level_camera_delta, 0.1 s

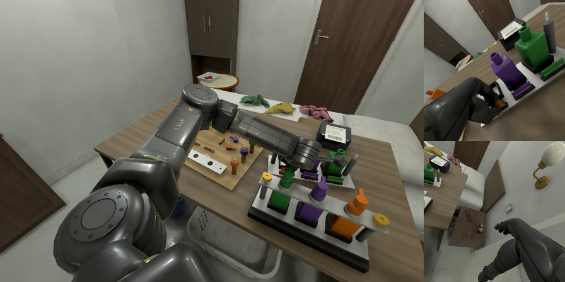R 483 207 -149, 0 100 0, 81 0 59, 96, tips 15 -12 123, 21 106 124, 4 106 125, -13 107 122, -28 104 102. L 278 507 454, 2 100 8, -29 8 -95, 0, tips 15 -38 124, 23 -54 125, 6 -53 125, -10 -43 56, -22 -42 51. Base. Head 54 37. Camera 1397, -2 62 78, 100 3 0

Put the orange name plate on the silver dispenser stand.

R500500500t500500500 L500501500500500500501t500501500i500499500m500499500r500500500l501501501 B500500500
